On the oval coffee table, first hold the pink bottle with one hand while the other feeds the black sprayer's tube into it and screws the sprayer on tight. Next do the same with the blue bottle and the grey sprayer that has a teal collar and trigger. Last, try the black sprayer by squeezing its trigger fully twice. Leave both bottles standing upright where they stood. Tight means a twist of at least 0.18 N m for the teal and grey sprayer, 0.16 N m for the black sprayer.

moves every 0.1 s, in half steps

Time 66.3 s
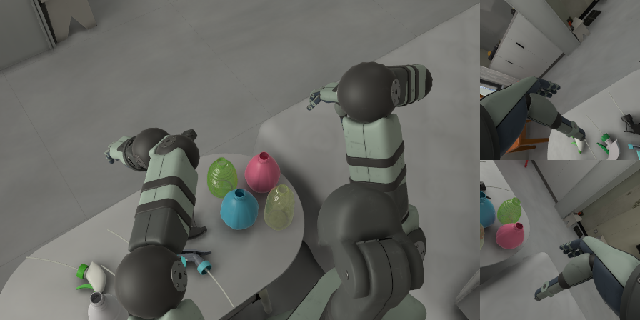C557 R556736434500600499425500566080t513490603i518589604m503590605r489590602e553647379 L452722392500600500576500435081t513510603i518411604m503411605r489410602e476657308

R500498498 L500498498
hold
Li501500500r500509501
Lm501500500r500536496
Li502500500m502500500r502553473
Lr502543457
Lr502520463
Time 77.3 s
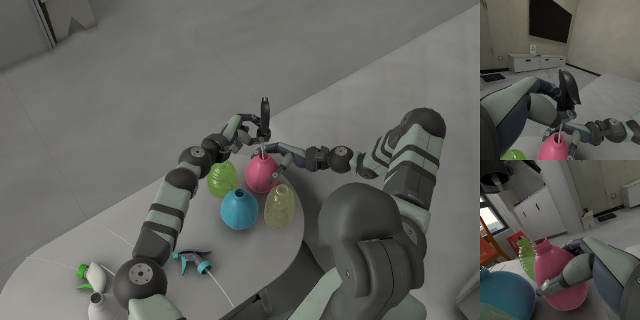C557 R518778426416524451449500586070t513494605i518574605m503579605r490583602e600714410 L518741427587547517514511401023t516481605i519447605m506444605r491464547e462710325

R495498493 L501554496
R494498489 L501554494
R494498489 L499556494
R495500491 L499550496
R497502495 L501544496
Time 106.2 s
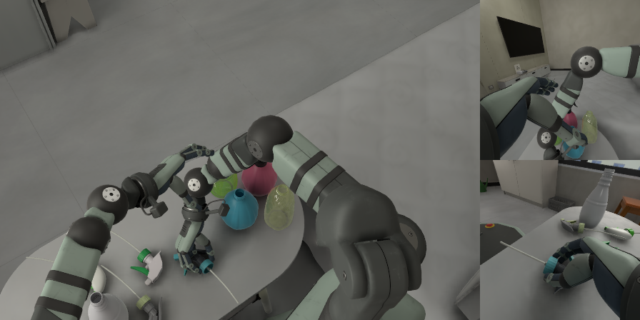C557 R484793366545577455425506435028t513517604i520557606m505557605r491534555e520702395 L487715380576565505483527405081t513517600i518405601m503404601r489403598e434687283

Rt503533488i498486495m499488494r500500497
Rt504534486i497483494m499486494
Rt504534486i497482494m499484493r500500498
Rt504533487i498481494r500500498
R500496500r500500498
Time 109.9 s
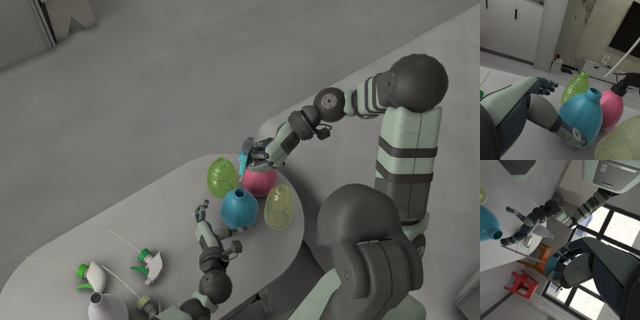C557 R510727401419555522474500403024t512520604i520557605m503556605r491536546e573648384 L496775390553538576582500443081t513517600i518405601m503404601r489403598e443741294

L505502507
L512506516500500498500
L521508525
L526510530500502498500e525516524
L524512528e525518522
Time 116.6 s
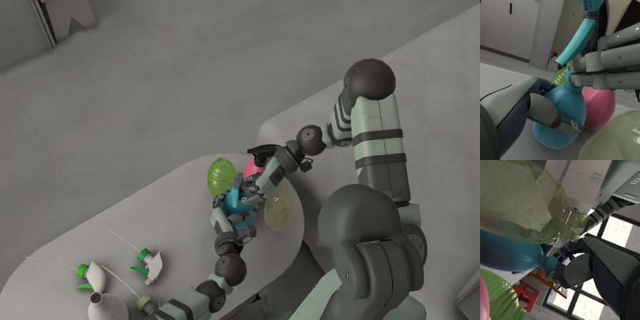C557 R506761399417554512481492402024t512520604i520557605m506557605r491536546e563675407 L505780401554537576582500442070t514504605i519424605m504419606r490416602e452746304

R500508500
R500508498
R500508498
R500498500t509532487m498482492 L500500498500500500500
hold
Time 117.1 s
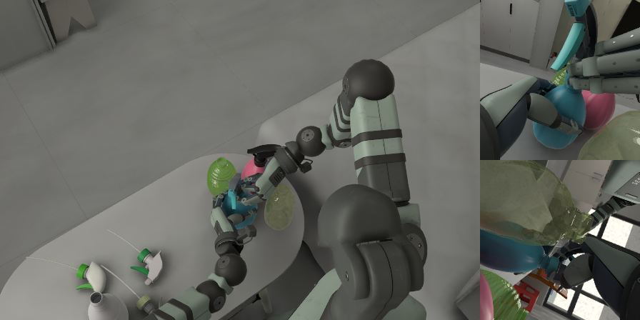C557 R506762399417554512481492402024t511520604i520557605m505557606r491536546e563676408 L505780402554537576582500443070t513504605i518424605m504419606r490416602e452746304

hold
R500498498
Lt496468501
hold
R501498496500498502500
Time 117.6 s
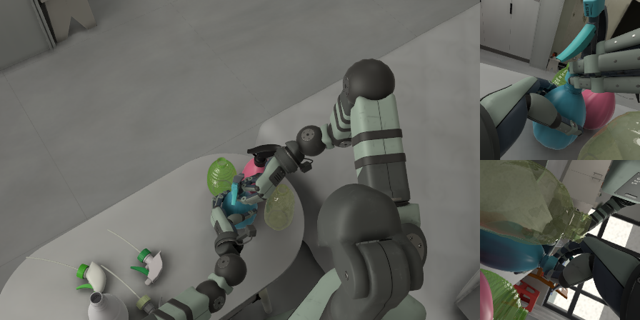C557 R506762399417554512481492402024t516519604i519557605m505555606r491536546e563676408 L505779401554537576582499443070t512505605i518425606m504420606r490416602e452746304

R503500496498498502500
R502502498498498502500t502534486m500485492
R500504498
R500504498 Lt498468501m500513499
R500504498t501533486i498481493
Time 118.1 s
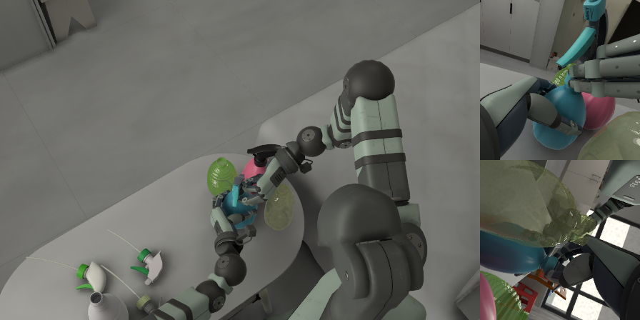C557 R506763399416553510482491402024t515520604i519557605m505556606r491536546e564677408 L505779401554537576582499443070t512505605i518425606m504420606r490416602e452746304

hold
R498502498
hold
R500498498 L500498498
hold
hold
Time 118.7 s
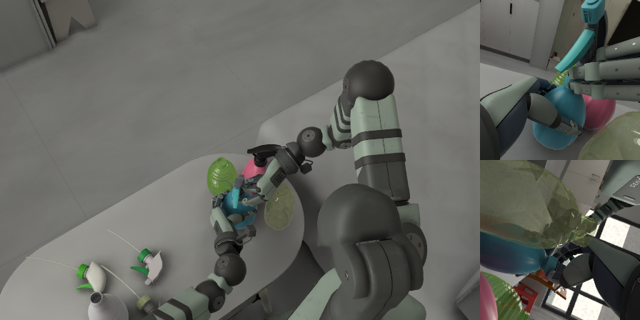C557 R506763399416553510482490402024t513520604i520557605m505556606r491536546e564677409 L505779401554537576582499443070t512505605i518425606m504420606r490416602e452746303

hold
Lt499468501r499506501
hold
Rt503528490i498483495m500486493
Rt501512497i499493498m500494497 L500502500
Rt500499500i500501500m500501500 L500504500
L500506498
hold
Rt500500499i500501500m500502500 L500508498
Rt500499500i500502500m500503500
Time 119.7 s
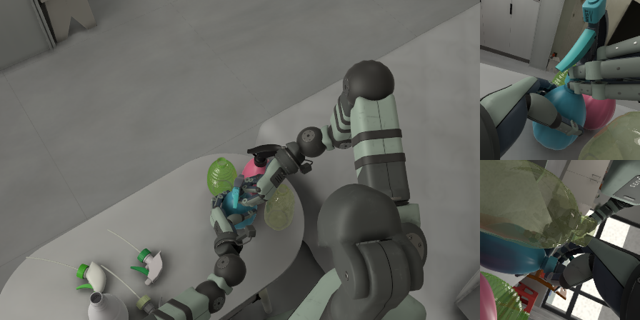C557 R506763399416553510482490402029t513517604i520559606m505557606r491536546e564677409 L504780401554536576582500442070t513505605i518425606m504420606r489417603e452746304

R508494499t500495500i500506500m500506500r500499502
R521486497t500492500i500508500m500509500r500498505
R533474493497498493500t500492500i500510500m500510500r500498506
R542462488494496487500t500494500m500509500r500498505 L500506498
R539450482486492472500r500499504
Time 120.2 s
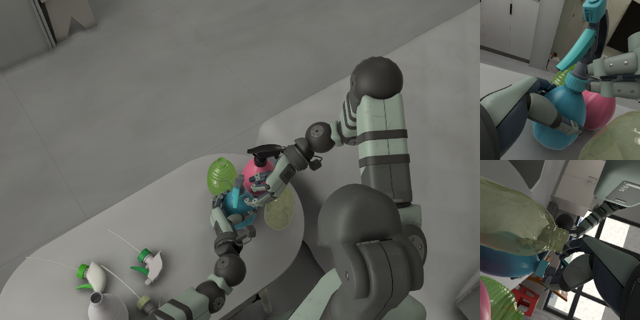C557 R513758398418557508483489402049t513508604i520570606m505569606r491534552e566671405 L504780401554536576582500442070t513505605i518425606m504420606r489417603e452746304

R530440476480490459500r500500503
R514438476475488450500 L500506498
R502442476474486446500
R487450480474486446500
R476458484474488446500
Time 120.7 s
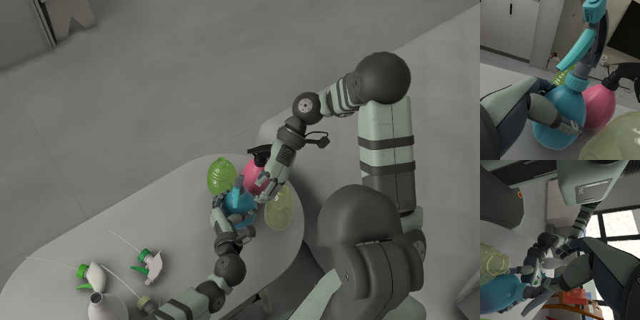C557 R517744391452586484486475404052t513507604i520572606m505572606r491534555e562657394 L504780401554536576582500442070t513505605i518425606m504420606r489417603e452746304

R469472489475488448500
R463484492475488452500
R466492497480492461500
R478498501488496474500
R488500500494498487500
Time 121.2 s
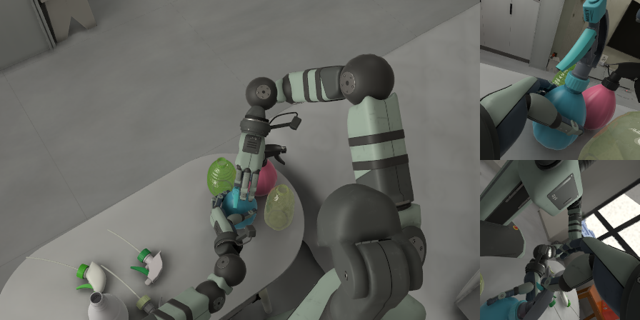C557 R510740389491593464483463409052t513507604i520572606m505572606r491534555e560667402 L505780401554536576582500442070t514505605i518425606m504420606r489417603e452746304

hold
hold
Lt499468501r501506501
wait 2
R501506496
R499512494500500498500 L500508498
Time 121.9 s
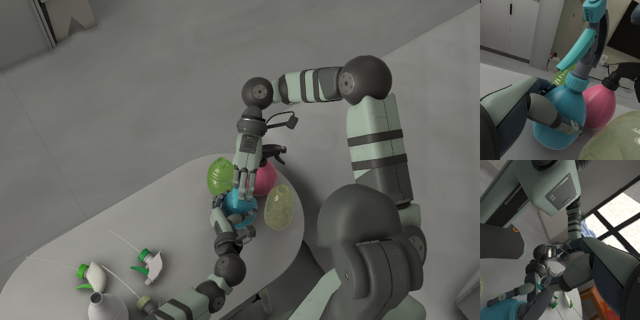C557 R510741389493593463483462409052t513507604i520572606m505572606r491534555e559669403 L505780401554536576582500442070t514505605i518425606m504420606r490417603e452746304

R497518492
R493520491
R488514488500502500500 L500508498
R480508487
R471502492
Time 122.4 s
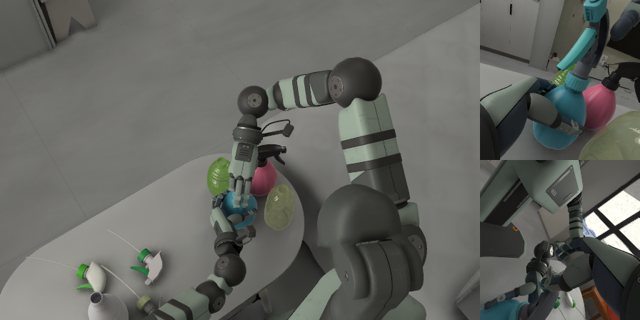C557 R507745387493593463482462409052t513507604i520572606m505572606r491534555e555669402 L504780401554536576582500442070t514505605i519425606m504420606r490417603e452746304

R466500499
R466500509t499500500
R469500520t497500500
R479500531
R491500535t496498500 Lt495468501m500513500r500505501
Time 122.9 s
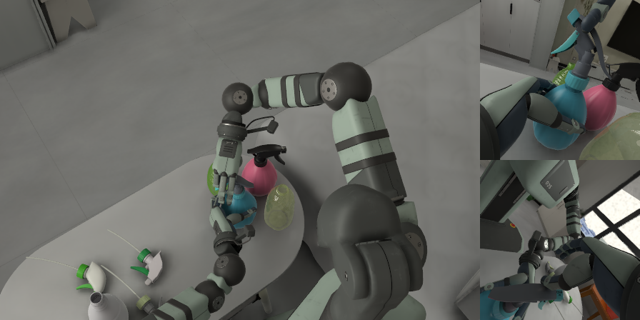C557 R499745391493593463482462409049t515510604i520572606m505572606r491534555e553677406 L504780402554536576582500442070t516505605i519425606m504420606r490417603e452746304

R505502537
R517502533t497495500
R531502525t498494500
R536500513t500494500 Lt495468501r500505501
R539500498t502495500
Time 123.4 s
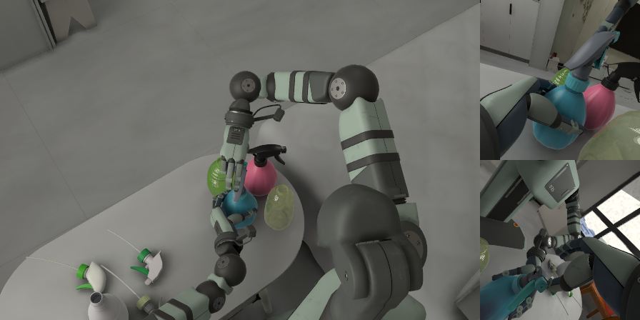C557 R504745399493593463482462409053t509506604i520572606m505572606r491534555e559681410 L505780402554536576582500442070t514505605i519425606m504420606r490417603e452746304

R537500485t503497500
R528500472t504499500
R517500464t504501500
R506500460t504503500
R494500461 Lr499504500
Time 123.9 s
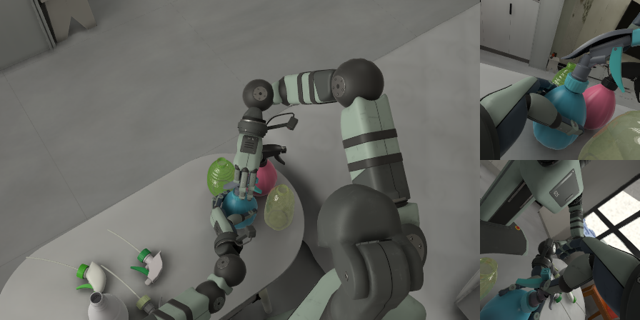C557 R510746392493593463482462409057t512502604i520572606m505572606r491534555e557672404 L505780401554536576582500442070t514505605i519425606m504420606r490417603e452746304

R479498467t502505501
R469498475t501505501
R468500485t499506501
R468500495t498505500 L502510498r500505501
R473498502
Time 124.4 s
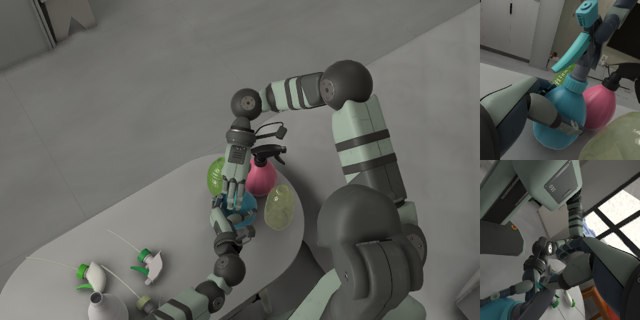C557 R503746387494593463482462409052t516507605i520572606m505572606r491534555e551671403 L504780402554536576582500442070t514505605i519425606m504420606r490417603e452746304

R481496505t496503499
R489488504t496501499
R496480501502498502500t495499499
R503468507509490507500
R510462514516482514500t497497500
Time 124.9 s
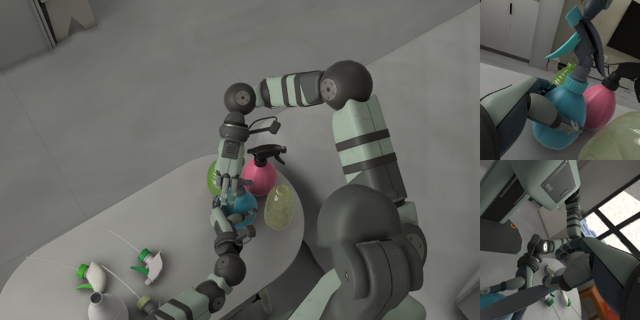C557 R501742388492593465485464408049t512510604i520572606m505572606r491534555e552671403 L505780402554536576582500442070t514505605i519425606m504420606r490417603e452746304

R523472526525470522500t499497501
R531490537532462527500t501498501e494460469
R531514539534460529500e480460461
R527530534532462529500e462466456
R517530525525470522500t501500500
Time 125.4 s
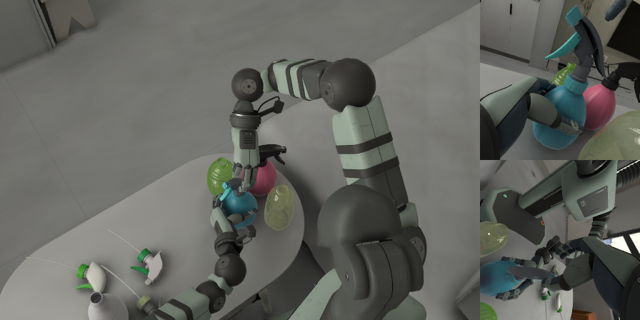C557 R507742398476596486521491403052t512507605i520572606m505572606r491534555e548661393 L505780402554536576582500442070t514505605i519425606m504420606r490417603e452746304

R510522514516480514500
R503512505507490507500
R502504500
hold
hold
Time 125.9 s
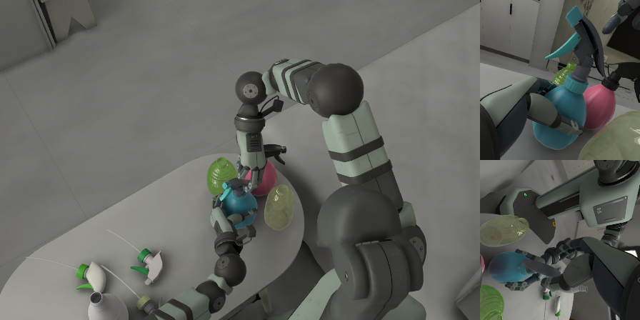C557 R508745400471595490531500405052t512507605i520572606m505572606r491534555e544660390 L505780402554536576582500442070t514505605i519425606m504420606r490417603e452746304

R498506500500494498500m500498500
R496514499502486498500t500504500i500496500m500495500
R494524501502480500500 Lt498468501
R494528501500478500500m500495500
R494528499500482500500t500504500i500495500m500495500
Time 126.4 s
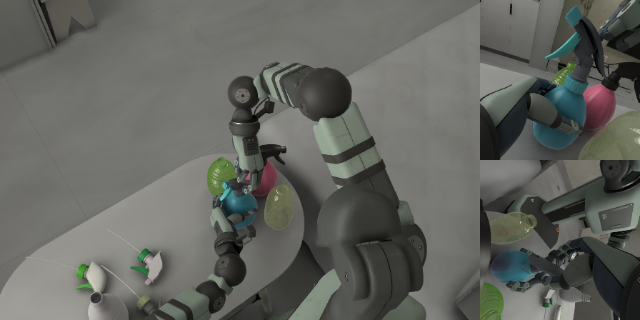C557 R507750400473595487543500410044t513511605i520568606m505567606r491534555e539664391 L505780402554536576582500442070t514505605i519425606m504420606r490417603e452746304

R494524497500490500500t500504500m500494500
R496516497t500504500i500494500m500494500
R498510498t500504500i500494500m501494500
R498506498t500505500i500494500m501494500
Rt500505500i500493500m500494500
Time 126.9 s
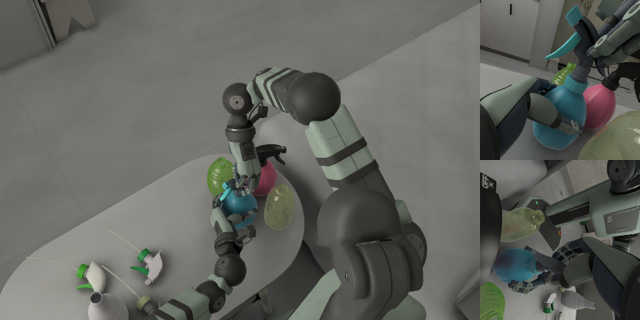C557 R506754400473595486547500412029t513517605i520559606m506558606r491534555e536667391 L505780402554536576582500442070t514505605i519425606m504420606r490417603e452746304

Rt500505500i500493500m500494500
Rt500506500i500493500m500494500
Rt500506500i500493500m500494500
Rt500506499m500494499
Ri500498499m500494499
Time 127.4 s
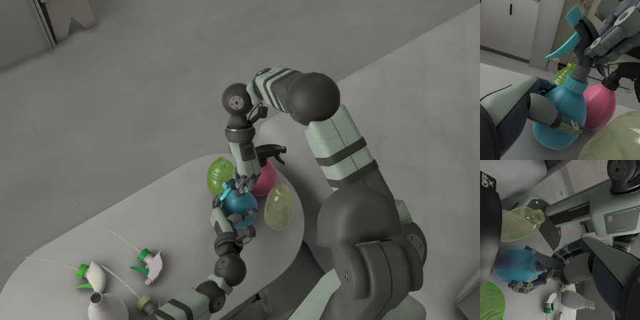C557 R506754400473595486547500412014t513524605i520552607m505549606r491534555e536667391 L505780402554536576582500442070t514505605i519425606m504420606r490417603e452746304

Rt500502500i499497499m500498500
Rt502518494i498488496m499493496r500500499
R500498498502502500500t504533485i496480492m498486491r500500497
R502498498500510500500t506542475i495475488m498480487
R502496498500520500500t506540476
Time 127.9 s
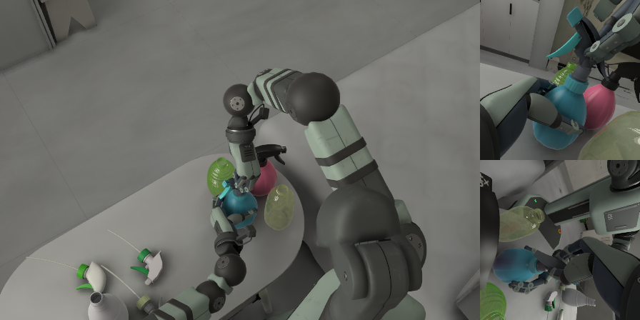C557 R506755400473595487542500409006t513528604i518548605m507546604r491534553e536667391 L505780402554536576582500442070t514505605i519425606m504420606r490417603e452746304

R502494500500526500500r500500498
R502494500502528500500r500500498
R502494500502528500500i496478489r500500498
R500494500502528500500
R500494500502528502500r500501498
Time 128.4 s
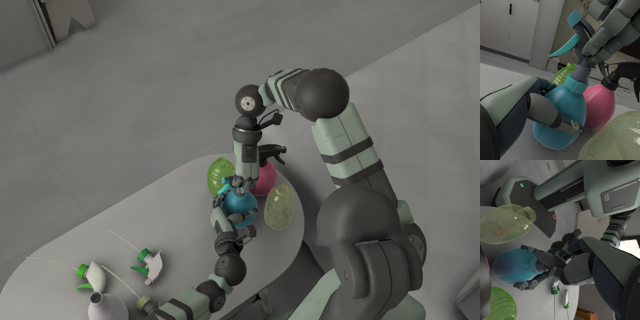C557 R506755400471595494519499402007t512528604i519548606m506546604r491534550e539664391 L505780402554536576582500442070t515505605i519425606m504420606r490417603e452746304

R502494500502528502500
R502494500502528500500
R502494500502528500500r500501498
R500494500502528500500
R500494500502530500500
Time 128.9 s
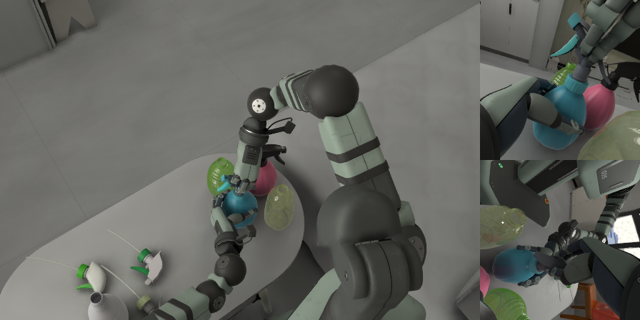C557 R506755400470595501494499400007t511528604i519548606m506547604r491536547e542661390 L505780402554536576581500442070t515505605i519425606m504420606r490417603e452746304

R502494500504530501500
R502494500504528501500
R500494500502528500500
R500496500502530500500
R500496502502530498500t510539476r500501500
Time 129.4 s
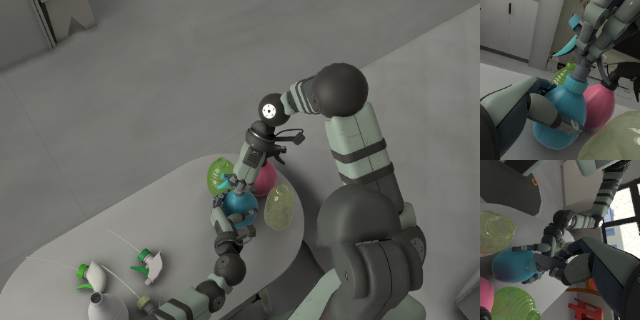C557 R506755400470595509469499405008t509527604i519548605m506549604r491536547e545657388 L505780402554536576581500442070t515505605i519425606m504420606r490417603e452746304

R500496502502530498500
R502496502504530499500 Lt496468501m500512499
R502496502504530499500t512539476i496479489m497478487
R500496502502530500500
R500496502502530500500
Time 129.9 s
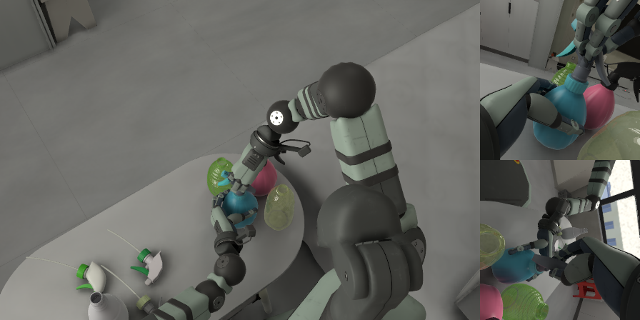C557 R506755400473595515447499415008t508527604i520547605m507549604r491537547e547654385 L505780402555536576581500442070t515505605i519425606m505420606r490417603e452746304

R500496502504530499500
R500496502504528499500
R502496502502520498500t515540475i496481490m497478488
hold
hold
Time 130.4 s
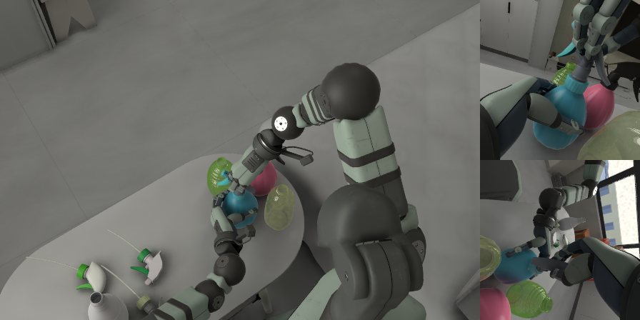C557 R506755400476595519435499424009t507527604i520546605m507550604r491537547e548652383 L505780402555536575581499441070t515505605i519425606m505420606r490417603e452746304

hold
R500498498500500500500t517541475m497476488 L500498498500500500500
hold
R500498500t518541474
L498502498
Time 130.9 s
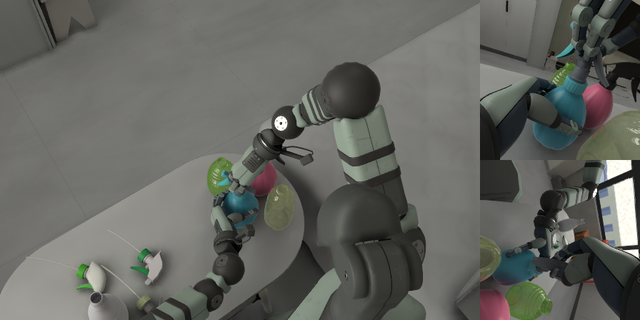C557 R506755399476595518436498423009t507527604i520546605m506550604r491537547e548653384 L505779402556536575580499440070t513505605i519425606m504420606r490417603e451745304

R500498498500500500500 L500498498500500500500
hold
hold
Rt518541473
hold
R500498498500500500500 L500498498500500500500
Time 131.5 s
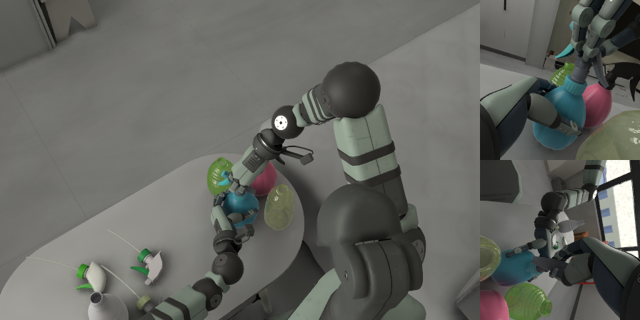C557 R506755399475595517438497422008t508526604i520546605m506549604r491537547e548653384 L505779402558536574579498439070t512505605i518425606m504420606r490417603e451745303

hold
Lt500468501
hold
R500498500502504498500t513528488i498488495m498486493 Lt500481503i499514500m500507500r500503500
R501496504507508497500t502505499i500498499m499497499 Lt500497501i500502500m500501500r500501500
R501496506507510497500t500499500i499500500m499500500 Lt500499500i500499500m500499500r500499500
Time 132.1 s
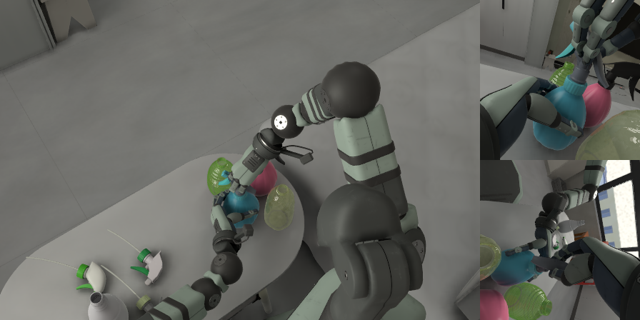C557 R506755400475595518437499422010t508525604i521547605m507549604r491537547e548653384 L505779402558536573579498438073t512508604i519424606m504419606r490416603e451745303

Ri499501500m500501500 Lt500498500
R500496500502502498500t501501500m500501500 Lt499498500i500501500m500499500r500499500
R500498498502498498500t501500500i500501500m500501500 Lt499500499i500501500r500499500
R500498498500496500500t501497499i500504499m500504500 L500502498500498500500t498503498i500498500m500497500r500496500
R500498498500496500500t503495499i500510499m500509500r500498503 L497510495500494502500t499509495i499490499m500488498r500491497
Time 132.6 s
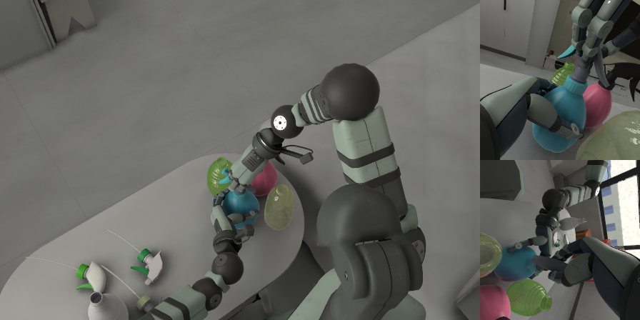C557 R506754400477595520436501423015t508523604i520549605m506552604r491537547e547652383 L505779402557536574579498439078t512509603i519421605m504417606r490413603e451745303

R503492496t504493500i500514499m499512500r500499504 L495510493499490504500t500516491i498481494m499485495r500489495
R505478493500498500500t503492501i500513501m499511501r500499504 L493500491t500514492i499483493m499488494r500491495
R507460493498498500500t502491501i500511501m499510501r500499505 L492492487t501507496i500491495
R507444495494502497500t501490500i500510500m500510500 L485484478t501500500i500497498
R504434503487508492500t501490500i500510500m500511500r500499503 L477478466t501497502
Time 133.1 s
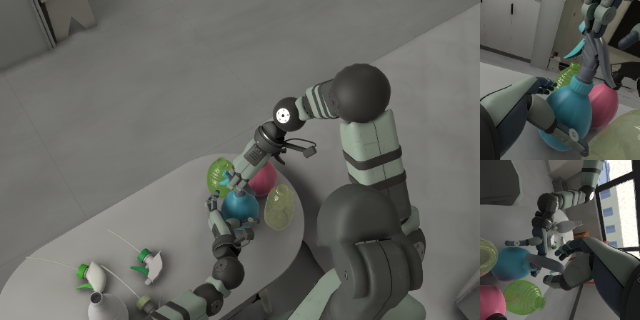C557 R507747400477596518437500422045t512511605i520568605m506569605r491534554e551648378 L503779399553537576582499443081t512524595i518402599m504401600r490401597e450745302

R498430516474514486500t501489500i500510500m500511500 L470474457
R493434531464520483500t500489500i500511500m500511500 L472476457t500498502
R495442546459524480500t500489500i500509500m500511500 L480484469t502498501
R500452553455526477500t500489499i500510499m500510500 L488490482t501498501
R505468559451528475500 Lt499498501
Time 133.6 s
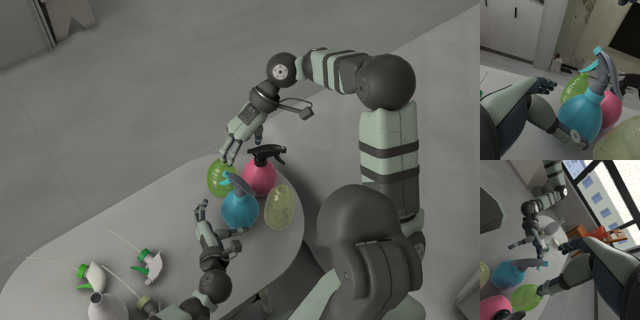C557 R507730408495599488423489437079t512493604i520585605m506586606r491534555e563652388 L497774390553537576582499443081t514520598i518402599m504401600r490401597e442740295

R511482564449530474500i500504499
R516496567449532474500 Lt499500500
R521510566451530473500
R525524564451530473500 Le501508494
R530538559451530475500
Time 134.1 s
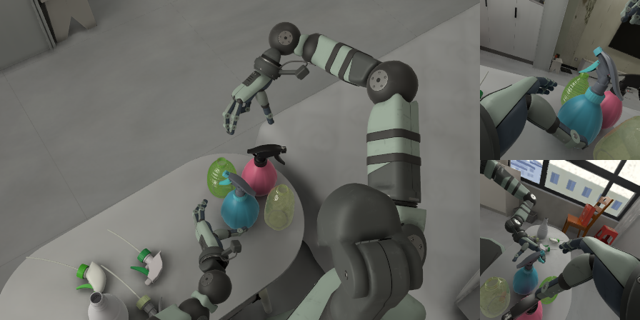C557 R511730425509583444407488467080t512490603i520589604m506589605r491534555e576682411 L496774390553537576582499443081t513520598i518402599m504401600r490401597e442741294

R535550554451530475500
R536560544449530474500
R537572534449530474500
R537584524451530475500
R535592511451530475500
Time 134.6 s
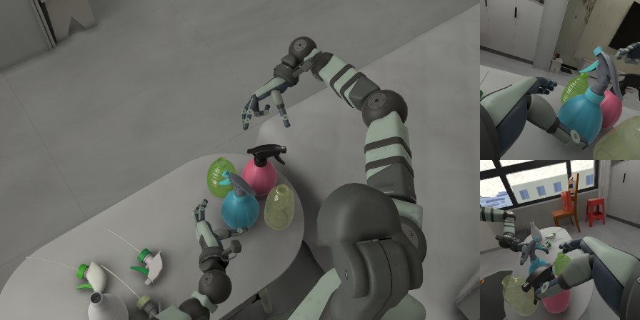C557 R521747436504545411400503497080t512490603i520589604m506589605r491534555e580709416 L497774390553537576582499443081t513520598i518402599m504401600r490401597e442741294

R531588498457526477500
R523566493468518483500
R513540492481510489500
R503516492493504495500
R499502496
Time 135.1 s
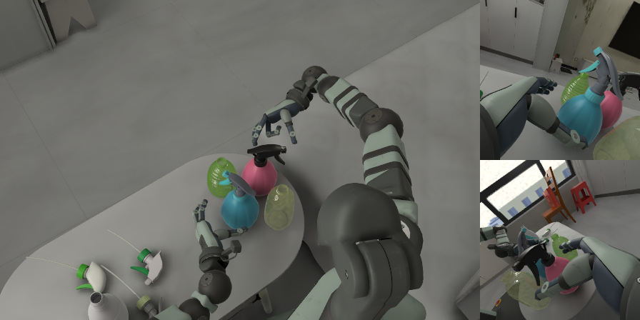C557 R526762435495521402402518509080t512490603i520589604m506589605r491534555e581720415 L496774390553537576582499443081t513520598i518402599m504401600r490401597e442741294

hold
hold
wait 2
L502500498
hold
R501496496 L501500496
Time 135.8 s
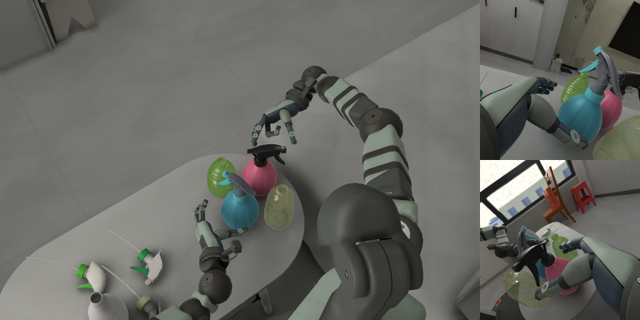C557 R525762435495521402402518509080t512490603i520589604m506589605r491534555e581720415 L497775390553537576582499443081t513520598i518402599m504401600r490401597e443742294

hold
hold
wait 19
R494500487500502500500
R490502474
R489502466500504502500
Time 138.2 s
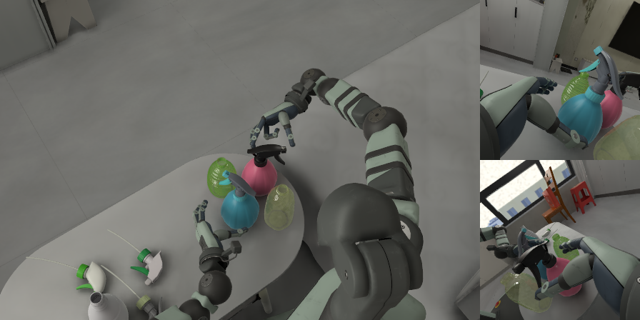C557 R524762433494521402402518510080t512490603i520589604m506589605r491534555e583719415 L497775390553537576582499443081t513520598i518402599m504401600r490401597e442742294

R488502460
R489504462
R494504469
R499502478
R498500484
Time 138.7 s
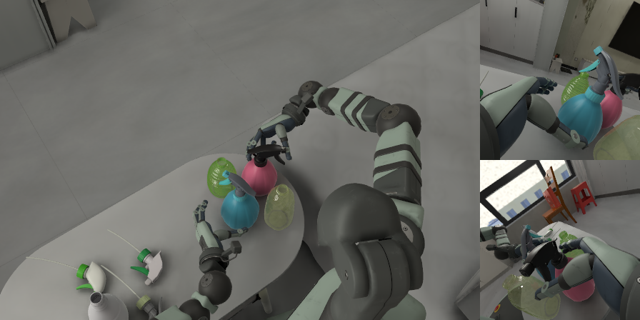C557 R522763424493520402402517511080t512490603i520589604m506589605r491534555e589715414 L497775390553537576582499443081t513520598i518402599m504401600r490401597e442742294

hold
R501498496
hold
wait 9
Rt500506501i500494501m500498500
Rt500509501i500492501m500495500
